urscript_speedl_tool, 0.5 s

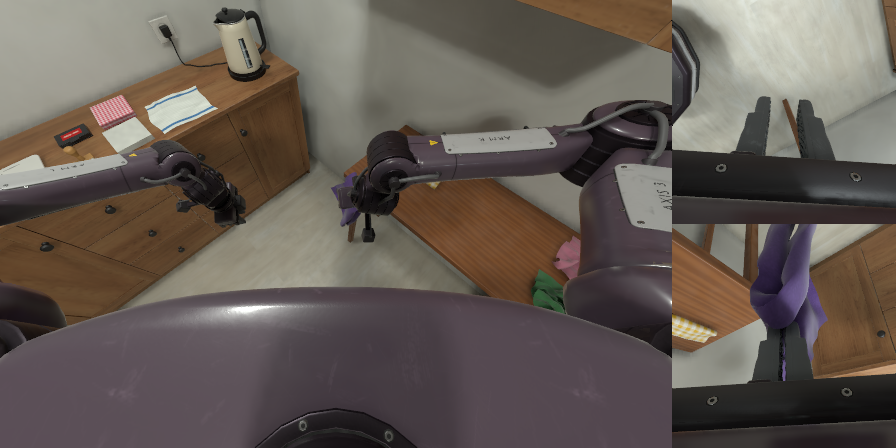R 51 511 345, -10 82 56, -99 0 -17, 3. L -296 613 335, 0 98 17, -18 -17 97, 23. Base. Head 0 63. Camera 1455, 0 89 45, 100 0 0

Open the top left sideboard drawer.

speedl(in_tool([0.000, 0.001, -0.001, 0.00, 0.00, 0.00]), a=5) # right
rq_move(244) # right
speedl(in_tool([0.001, -0.001, 0.000, 0.00, 0.00, 0.00]), a=5) # left
rq_move(202) # left
set_base([0.000, 0.000, 0.000])
set_head([0.00, 0.00])
